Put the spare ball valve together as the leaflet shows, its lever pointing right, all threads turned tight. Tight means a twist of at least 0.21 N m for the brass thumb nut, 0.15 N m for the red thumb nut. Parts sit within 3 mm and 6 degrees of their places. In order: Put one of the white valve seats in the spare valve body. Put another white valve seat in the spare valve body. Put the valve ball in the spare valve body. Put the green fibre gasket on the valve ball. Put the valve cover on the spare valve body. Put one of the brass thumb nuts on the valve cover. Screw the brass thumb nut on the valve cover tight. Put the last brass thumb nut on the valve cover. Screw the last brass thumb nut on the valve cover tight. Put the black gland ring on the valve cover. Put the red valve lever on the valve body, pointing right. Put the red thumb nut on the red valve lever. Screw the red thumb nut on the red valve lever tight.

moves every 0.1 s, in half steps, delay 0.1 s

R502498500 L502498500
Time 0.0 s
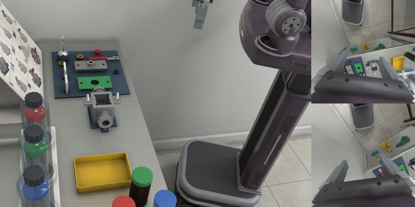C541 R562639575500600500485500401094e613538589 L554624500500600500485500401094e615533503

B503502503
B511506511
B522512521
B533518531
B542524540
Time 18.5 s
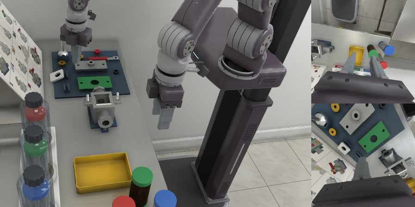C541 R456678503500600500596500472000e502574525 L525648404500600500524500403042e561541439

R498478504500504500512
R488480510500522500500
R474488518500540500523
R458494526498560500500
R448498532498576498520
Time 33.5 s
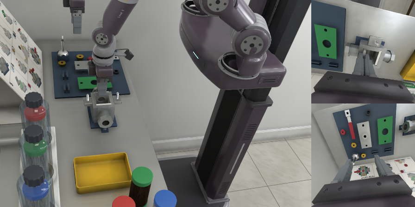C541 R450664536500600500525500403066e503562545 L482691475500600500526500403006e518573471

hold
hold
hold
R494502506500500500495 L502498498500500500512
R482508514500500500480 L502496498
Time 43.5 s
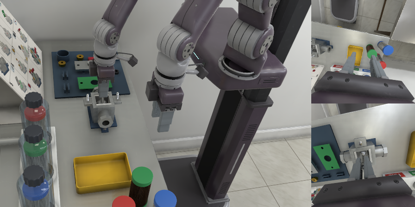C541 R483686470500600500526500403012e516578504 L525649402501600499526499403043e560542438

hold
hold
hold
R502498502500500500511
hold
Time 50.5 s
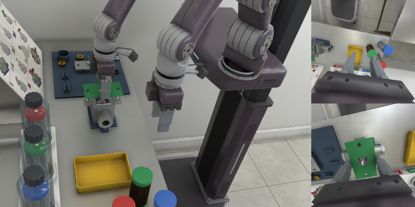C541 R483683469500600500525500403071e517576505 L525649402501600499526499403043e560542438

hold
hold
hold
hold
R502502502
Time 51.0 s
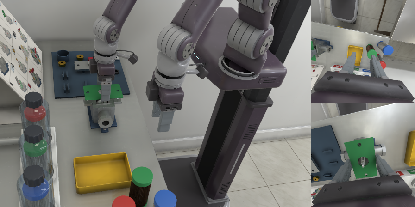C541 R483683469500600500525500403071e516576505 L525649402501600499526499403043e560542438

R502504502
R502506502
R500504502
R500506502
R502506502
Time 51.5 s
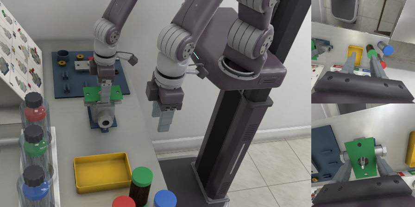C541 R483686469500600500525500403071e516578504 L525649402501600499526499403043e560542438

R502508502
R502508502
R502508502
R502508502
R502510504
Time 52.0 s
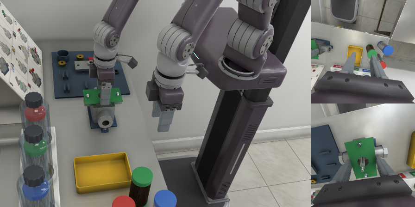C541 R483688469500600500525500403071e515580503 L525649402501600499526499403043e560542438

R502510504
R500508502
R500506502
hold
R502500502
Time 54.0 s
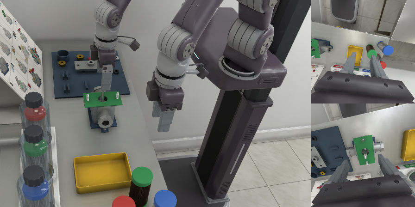C541 R482671474499600500525500403083e519567511 L525649402501600500526499403043e560542438

R474522594
R470532606502500500497
R470536612
R470538614
R470538614
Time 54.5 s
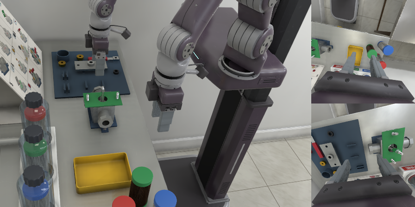C541 R473681505500600500525500403079e510567523 L525649402501600499526499403043e560542438

R470538614500500500496
R470538614
R472540610
R476544590502502502500
R482548568
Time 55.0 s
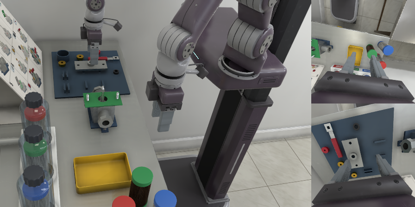C541 R466691530500600499524499403075e500573539 L525649402500600499526499403043e560542438

R490542540
R496532516
R500516502
R502504500
hold
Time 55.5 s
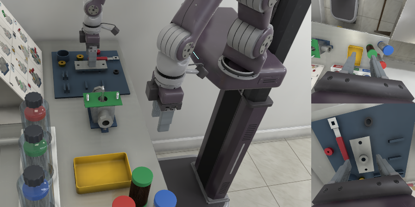C541 R465698535500600500524500403075e497579541 L525649402501600499526499403043e560542438

hold
R502504502
R502512500500498500500
R502522500
R502528500
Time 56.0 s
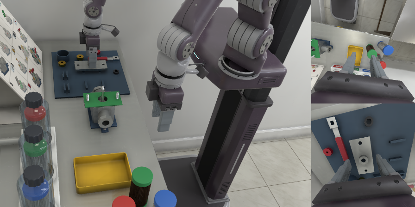C541 R465701535500600500525500403075e496581541 L525649402501600499526499403043e560542438

R502524500
R502516500
hold
hold
R502498502500500500460
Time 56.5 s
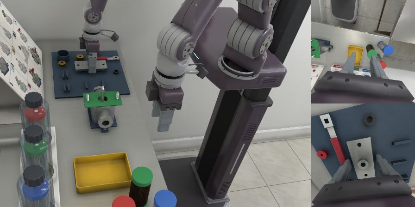C541 R465705534499600500525500403075e494585540 L525649402501600499526499403043e560542438

R502498502500500500460
R500498502500500500460
R502498500500500500490
R502498500500500500490
R502498500500500500490
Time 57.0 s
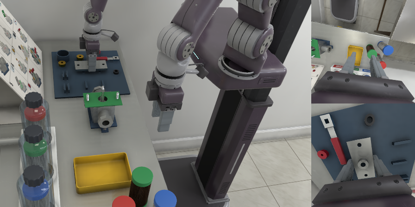C541 R465705534500600500525500403058e494585540 L525649402501600499526499403043e560542438

hold
hold
hold
hold
hold
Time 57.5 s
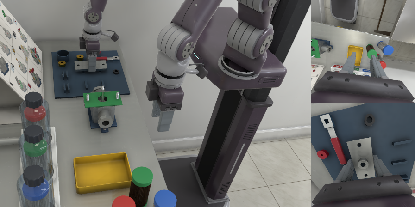C541 R465705534500600500525500403058e494585540 L525649402501600499526499403043e560542438

hold
hold
hold
R502486500
R502472498
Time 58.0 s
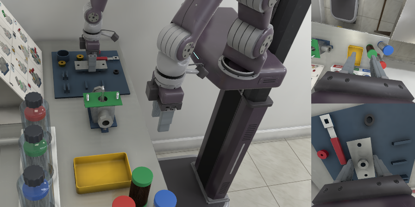C541 R465704534500600500525500403058e495584540 L525649402501600499526499403043e560542438

R504448484
R510430466
R520430438
R526442412
R528448398
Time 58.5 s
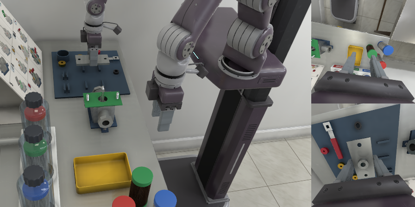C541 R469689519499600501525501403058e502573533 L525649402501600499526499403043e560542438

R530450394
R532452394
R532452394
R532450394
R530450392
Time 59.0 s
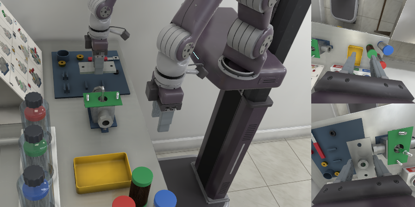C541 R476678493499600501525501403058e513567519 L525649402501600499526499403043e560542438

R530454398
R528458406
R522476426
R516496448
R510512472
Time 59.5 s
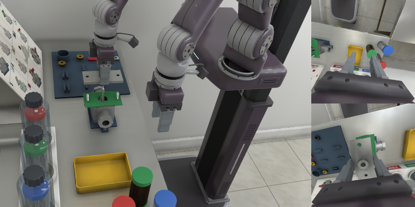C541 R483672470500600501525501403058e519569509 L525649402501600499526499403043e560542438

R504518488498498500500
R502512498
hold
hold
hold
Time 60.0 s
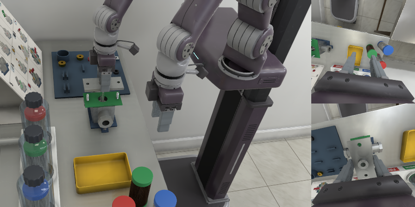C541 R483675469500600500526500403058e519571507 L525649402501600499526499403043e560542438

hold
hold
R500494504
hold
hold
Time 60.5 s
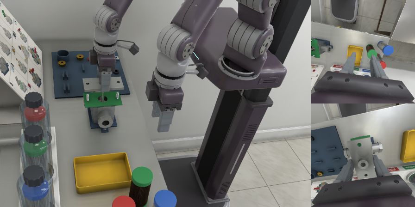C541 R483675469500600500526500403058e519571507 L525649402501600499526499403043e560542438

hold
R502498504
R502502504500502500500
R502504504
R502504502
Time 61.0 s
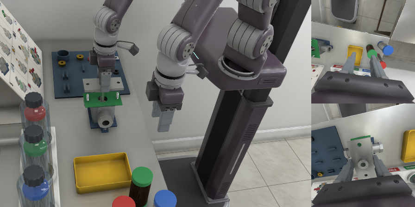C541 R483676470500600500525500403058e518572507 L525649402501600499526499403043e560542438

R502506502
R502506504
R502504504
R502504502
R502506502
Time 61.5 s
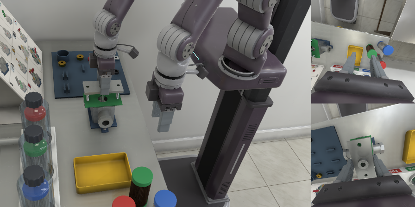C541 R483679470500600500525500403058e518574506 L525649402501600499526499403043e560542438

R502506502
R502504502
R502502502
R502502502
R500502502
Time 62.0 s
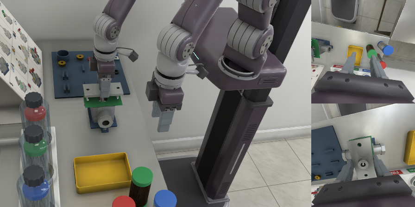C541 R483682470500600500525500403058e517575505 L525649402501600499526499403043e560542438

R502500502
R502502504
R504504504
R504504502
R502504502
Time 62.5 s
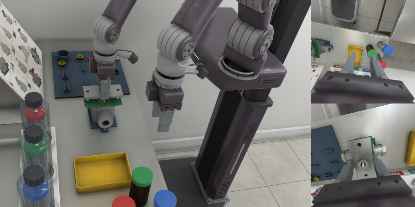C541 R483684469500600500525500403058e517577505 L525649402501600499526499403043e560542438

R502506502
R502508502
R502494502
hold
hold
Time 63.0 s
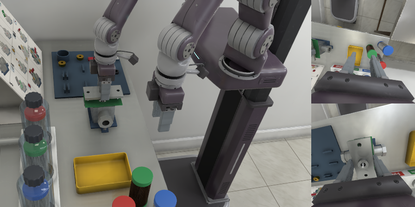C541 R483684469500600500525500403058e517577505 L525649402501600499526499403043e560542438

hold
R502494504
R502496504
R502500502
R504504502500500502500
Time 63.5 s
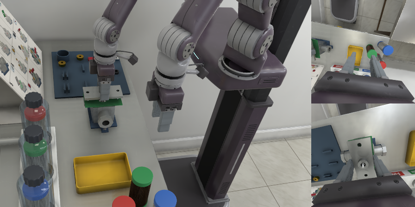C541 R483684469500600500525500403058e516577505 L525649402501600499526499403043e560542438

R504506502
R504504502
R502504502
R502506500
R502506502
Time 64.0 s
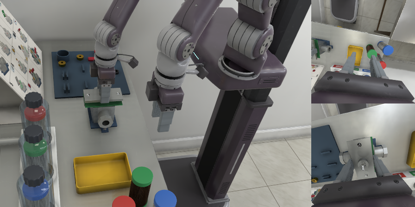C541 R483687469499600500525501403058e516579504 L525649402501600499526499403043e560542438

R502506502
R502506502
R502504502
hold
hold
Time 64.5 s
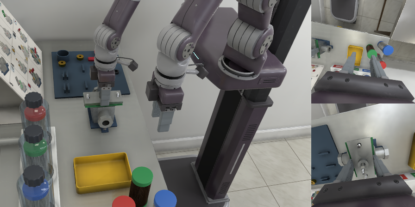C541 R483689469499600500525500403058e516581503 L525649402501600499526499403043e560542438

R502502502500500500511
hold
hold
hold
hold
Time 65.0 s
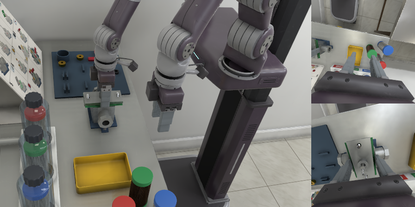C541 R483690469499600500525500403069e516581503 L525649402501600499526499403043e560542438

R502488504
R502474504
R500450502
R500428502500498500500
R498428516500490500500
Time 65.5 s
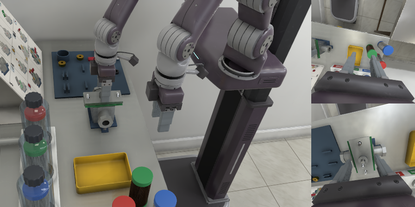C541 R483678469499600500526500404069e518574505 L525649402501600499526499403043e560542438

R492444532500476500496
R480474556502458500500
R470504578502438500496
R462524596502424500500
R460530606502414500496
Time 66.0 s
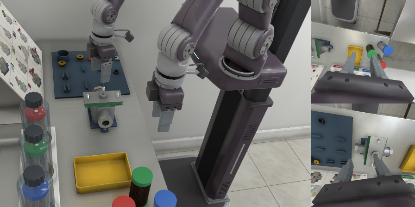C541 R477676485499600500565500424061e514568515 L525649402501600500526499403043e560542438

R460532612502410500500
R458532614502408500496
R458532614502408502500
R458532614502408502497
R458534614502408502500
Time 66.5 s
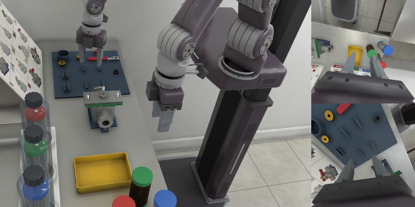C541 R464686518500600499600500508050e504571531 L525649402500600499526499403043e560542438

R456534614502408502496
R458532612502410502500
R458532610502410502500
R464536594502424502500
R472542574502442502500
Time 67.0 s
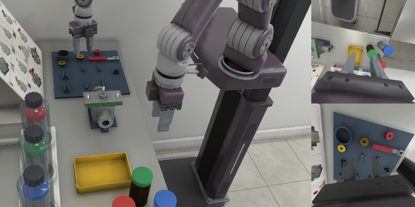C541 R455694543500600499570500572046e494580548 L525649402500600499526499403043e560542438

R484540546502464502500
R494534520502484502497
R498522504502494502497
hold
hold
